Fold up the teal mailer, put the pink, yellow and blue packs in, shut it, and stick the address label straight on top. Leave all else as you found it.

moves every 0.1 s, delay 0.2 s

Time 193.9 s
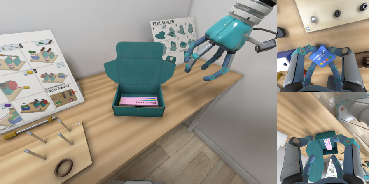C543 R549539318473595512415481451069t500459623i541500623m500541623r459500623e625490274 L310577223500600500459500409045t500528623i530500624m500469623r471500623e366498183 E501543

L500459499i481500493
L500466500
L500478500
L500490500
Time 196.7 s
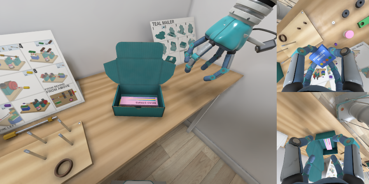C543 R549539318473595512415481451069t500459623i541500623m500541623r459500623e625490273 L402554277513599489426502433044t500527623i529500623m500470623r471500623e360501222 E501543

L559501530503505499500m503518494e533531551
L559501529503506499500m503518494e532519552
L557503526503506500500m503518494e531510550
L555503524504506500500m503518494
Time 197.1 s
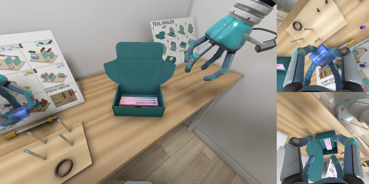C543 R549539318473595512415482451069t500459623i541500623m500541623r459500623e625490273 L428555291513599491422505438044t500527623i529500623m500470623r471500623e374515246 E501543

L552504521503506501500m503518494
L549504518502506502500m503518494
L548504518503506502500m503518494
L547505517503506502500m503518494
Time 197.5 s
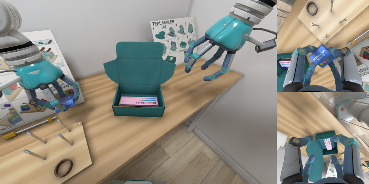C543 R549539318473596512415481451069t500459623i541500623m500541623r459500623e625490273 L451558301511599494416506446044t500527623i529500623m500470623r471500623e391519264 E501543

L546506516502506502500m503518494
L547505516502506503500m503518494
L547505516502506503500m503518494
L547505516502506502500m503518494
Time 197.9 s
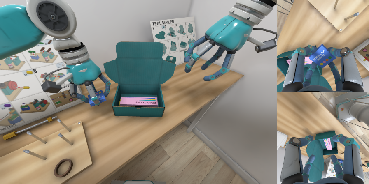C543 R549539318473596512415481451069t500459623i541500623m500541623r459500623e625490273 L472561309507600496411504454044t500527623i529500623m500470623r471500623e410519276 E501543

L547505516502506502500m503518494
L545505515502506503500m503518494
L537504512502505502500m503518494
L526502509502503501500m503518494
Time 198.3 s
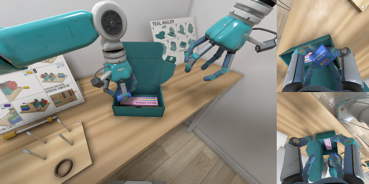C543 R549539318473596512415481451069t500459623i541500623m500541623r459500623e625490273 L493564317502600498407501463044t500527623i529500623m500470623r471500623e432515283 E501543

L512500504m503518494
Lm503518494
Lm503518494
Lm503518494
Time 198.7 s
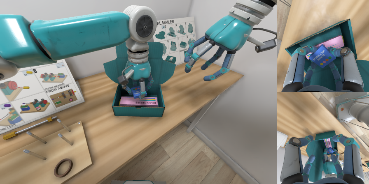C543 R549539318473595512415481451069t500459623i541500623m500541623r459500623e625490273 L502565321500600500406500467044t500527623i529500623m500470623r471500623e440513284 E501543

Lm503518494r515500494
Lm504518494
Lm504518494
L500498499i480500492m504518494
Lm504518494
Li481500493m504518495
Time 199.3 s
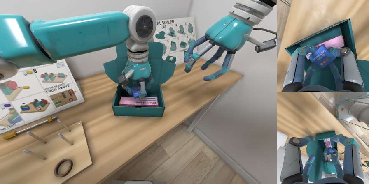C543 R549539318473595511415481451069t500459623i541500623m500541623r459500623e625490273 L502565321500600500406500466044t500527623i529500623m500470623r471500623e439513284 E501543

Lm504518494
Lm504518494
L500502500m504518494
L500509502m504518494
L501517502m504518494
L501522502m504518494
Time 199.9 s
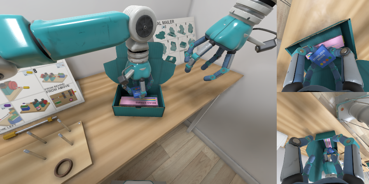C543 R549539318473595512415481451069t500459623i541500623m500541623r459500623e625490273 L502566321500600500406500466044t500527623i529500623m500470623r471500623e440513284 E501543

L500521502m504518494
L500516501m504518494
L501510499m504518494
L501506499m504518494
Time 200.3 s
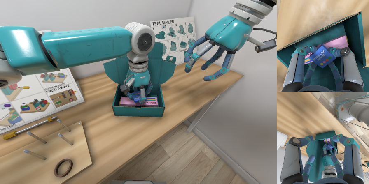C543 R549539318473596512415481451069t500459623i541500623m500541623r459500623e625490273 L502575322500600500406500466044t500527623i529500623m500470623r471500623e442515282 E501543

L500503500m504518494
Lm504518494r515500495
L499499499m504517494
Lm504517494
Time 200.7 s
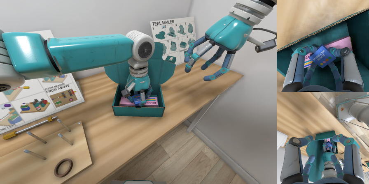C543 R549539318473595512415481451069t500459623i541500623m500541623r459500623e625490274 L502578322500600500406500466044t500527623i529500623m500470623r471500623e443516282 E501543

Lm504518494
Lt500494498i490500497m502509498r508500498
Lt500501500i499500500m500501500r501500500
L500498499t500502500i501500500m500499500r499500500
Lt500502500i502500500m500497500r497500500
L500493499t500503500i503500500m500497500r496500500
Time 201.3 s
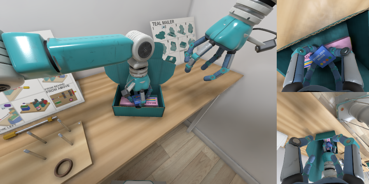C543 R549539318473595512415481451069t500459623i541500623m500541623r459500623e625490273 L502578322500600500406500466047t500529623i531500623m500468623r470500623e443516282 E501543

L500484499t500508500i508500500m500493500r492500500
L498471498501501500500t500511500i510500500m500492500r491500500
L494459496501503499500
L487458495501507498500i504500500
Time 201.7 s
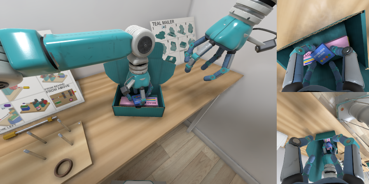C543 R549539318473595511415481451069t500459623i541500623m500541623r459500623e625490273 L502571322500600500406500467061t500537623i537500624m500462623r463500623e441514283 E501543

L478468496503513497500
L472478498504516496500
L470482499504517496500
L470484499504517496500
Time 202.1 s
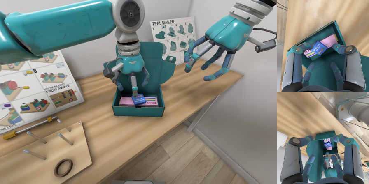C543 R549539318473595511415481451069t500459623i541500623m500541623r459500623e625490273 L495558321504600504402505481069t500541623i541500623m500459623r459500623e432512285 E501543

L471485499504517496500
L471484499503517496500
L471483499503517496500
L470484498504517496500
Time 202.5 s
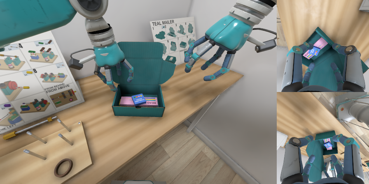C543 R549539318473595511415481451069t500459623i541500623m500541623r459500623e625490273 L482551321512599508401511507069t500541623i541500623m500459623r459500623e415511284 E501543

L471484499504517495500
L470484499504517495500
L470485499504516496500
L474486499504515497500
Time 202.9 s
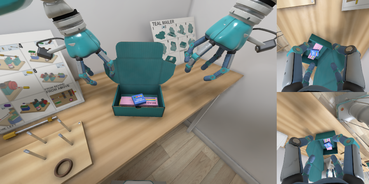C543 R549539318473595511415481451069t500459623i541500623m500541623r459500623e625490273 L468544320522597510408517536069t500541623i541500623m500459623r459500623e395506278 E501543

L481489499503512497500
L488492500502507498500
hold
L499498499
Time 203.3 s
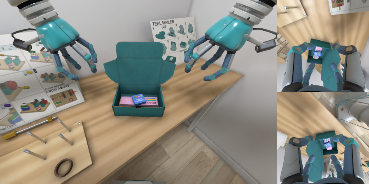C543 R549539318473595512415481451069t500459623i541500623m500541623r459500623e625490273 L459539320528596510417518553069t500541623i541500623m500459623r459500623e387502274 E501543

hold
hold
R490495508501498500500t500508500i492500500m500492500r508500500 L510495508501502500500t500492500i491500500m500509500r508500500
R480492520502496499500t500512500i488500500m500488500r512500500 L521492519502504501500t500488500i488500500m500512500r512500500
R475494533503492498500t500512500i488500500m500488500r512500500 L526494532503508501500t500488500i488500500m500512500r512500500
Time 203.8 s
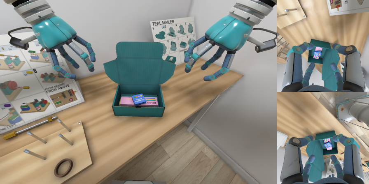C543 R548539318473595512415482451069t500459623i541500623m500541623r459500623e623490275 L459539321528596510417518553068t500541623i541500624m500459623r459500623e388502275 E501543

R477498540504488498500t500502500i497500500m500497500r503500500 L524499539504512501500t500497499i495500499m500505499r505500499
R485502534504487499500t500505499i492500498m500492498r508500498 L515503533504512501500t500493498i489500497m500511497r510500497
R494504523503490499500t500501500i499500500m500499500r501500500 L506504522503510501500t500499499i497500499m500502499r502500499
R499502511502494499500t500506498i493500498m500493498r507500498 L502502510t500495499i493500498m500507498r507500498
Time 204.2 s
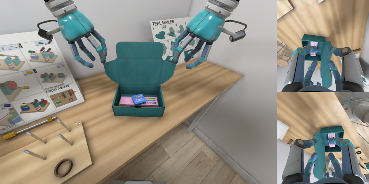C543 R538537333473596512422486439048t500470623i530500623m500531623r470500623e610489284 L469537335528595511425515565045t500530623i529500623m500471623r471500623e400499284 E501543

R500499503501498500500t500502501i499500501m500499501r501500501 Lt500500501i502500501m500499501r499500501
Rt500503499i496500499m500496499r504500499 L499498499500500500500t500499500i497500500m500503500r502500500
Rt500499501i501500501m500501501r499500501 L500498499t500501501i503500501m500498501r498500501
Lt500498499i496500499m500504499r503500499
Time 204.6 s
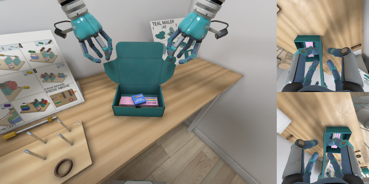C543 R538539338473596511427487433038t500474622i526500622m500526622r474500622e608489285 L470539339528595510430513570036t500526622i524500622m500476622r476500621e402498286 E501543

Lt500500501i503500501m500498501r498500501
hold
R500503499t500505500i496500500m500496500r504500500 L500503499500501500500t500497501i497500501m500502501r502500501
R501511498500499500500 L501511500500502500500t500495500i496500500
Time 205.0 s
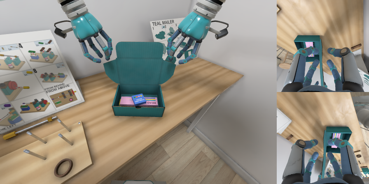C543 R538539338473596512427487433040t500474623i526500623m500526623r474500623e608489285 L470539339528596510430513570037t500526623i525500623m500475623r475500622e402498286 E501543

R502516498500498500500t500505500i496500500m500496500r504500500 L502516500501502500500t500495500i495500500m500505500r504500500
R502517499501498500500t500505500i496500500m500496500r504500500 L502517500501503500500t500495500i495500500m500505500r504500500
R501513499501498500500t500505500i496500500m500496500r504500500 L501513500t500495500i495500500m500505500r504500500
R500507498t500505500i496500500m500495500r504500500 L500507499t500495500i495500500m500505500r504500500
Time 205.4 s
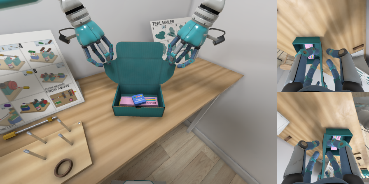C543 R538545337473595511428488431029t500480623i522500623m500522623r478500623e608492284 L471545340528595510432513573027t500520623i520500623m500480623r478500623e403501285 E501543

Rt500505500i496500500m500495500r504500500 L500502499t500495500i495500500m500505500r504500500
R500500499t500505500i496500500m500495500r504500500 L500500499t500495500i495500500m500505500r504500500
R500500499t500505500i496500500m500495500r504500500 L500500499t500495500i495500500m500505500r504500500
R500501499t500505500i496500500m500495500r504500500 L500500499t500495500i495500500m500505500r504500500
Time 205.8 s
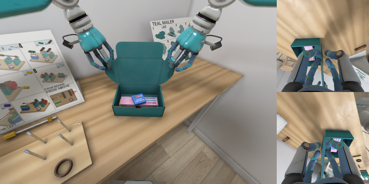C543 R539548337472595511429488431017t500486623i517500623m500517623r483500623e608494284 L471548340528595510433512573015t500514623i515500623m500485623r483500623e404502285 E501543

Rt500505500i495500500m500495500r505500500 L500500499t500495500i495500500m500505500r505500500
Rt500505500i495500500m500495500r505500500 Lt500495500i494500500m500506500r505500500
Rt500505500i495500500m500495500r505500500 Li496500500m500504500r505500500
Rt500502500i495500500m500495500r505500500 Lt500500499i500500499m500501499r505500500
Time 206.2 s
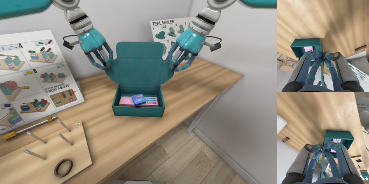C543 R539548337472595511429488431006t500492623i513500623m500511623r488500623e608494284 L471548340528595510433512573005t500509624i510500624m500490624r488500623e404502284 E501543

Rt500500499i500500499m500499500r505500500 Lr505500500
Ri500500499m500500499r506500500 Lm500500499r505500500
Rt500505498i495500498m500494497r504500498 Lt500495498i493500497m500507497r504500497
Rt500510496i488500495m500487494r509500494 Lt500491496i486500494m500514494r509500494
